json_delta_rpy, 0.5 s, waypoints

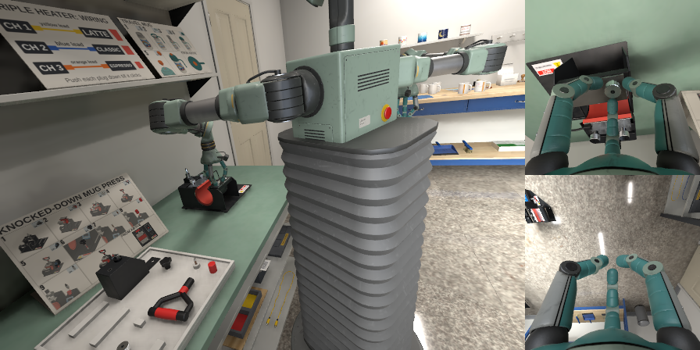R 105 -587 1096, 0 0 -100, 100 -6 0, 14, tips 0 -15 147, 13 8 146, -13 7 146. L 545 208 967, 0 0 -100, -75 66 0, 34, tips 0 25 146, 22 -12 146, -22 -12 146. Base. Camera -414 623 1372, 76 -53 -38, -61 -78 -15

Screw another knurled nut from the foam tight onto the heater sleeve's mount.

{"right": {"position": {"x": 0.1, "y": -0.6, "z": -0.3}, "rotation": {"roll": 0.2, "pitch": 0.1, "yaw": 0.0}, "thumb": {"thumb_x": 0.0, "thumb_y": 0.1, "thumb_z": 0.0}, "index": {"index_x": 0.0, "index_y": 0.5, "index_z": 0.6}, "middle": {"middle_x": 0.1, "middle_y": 0.5, "middle_z": 0.6}}, "left": {"position": {"x": -0.4, "y": -0.3, "z": 0.2}, "rotation": {"roll": 0.1, "pitch": 0.2, "yaw": -25.5}, "grip": 0.04, "thumb": {"thumb_x": 0.0, "thumb_y": -7.9, "thumb_z": -0.7}, "index": {"index_x": -7.3, "index_y": 4.4, "index_z": -0.7}, "middle": {"middle_x": 7.3, "middle_y": 3.4, "middle_z": -0.7}}, "base": {"forward": 0.2, "left": -0.2, "turn_left": 0.0}}
